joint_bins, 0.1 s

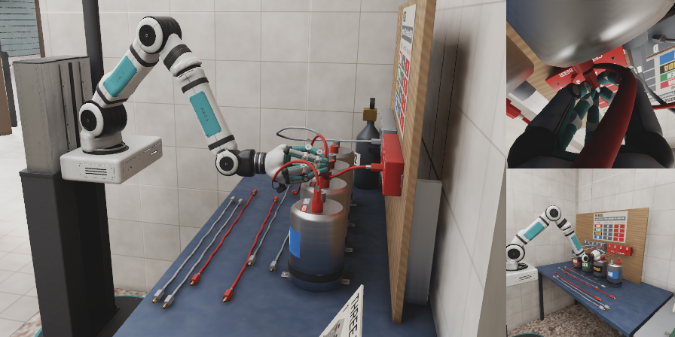R joints 17 37 114 -18 -64 0, 767 -136 263, 100 0 4, -3 16 99, 11, tips 0 -9 149, 26 -7 146, 15 16 147, 0 10 151, 0 1 147. Torso joints 605. Base. Camera 868 -1380 635, -21 93 -29, 97 23 0

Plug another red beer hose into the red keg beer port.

128 131 127 128 126 127 57 128 128 128 128 128 128 128 128 128 128 128 128 128 128 128 128 128 128 128
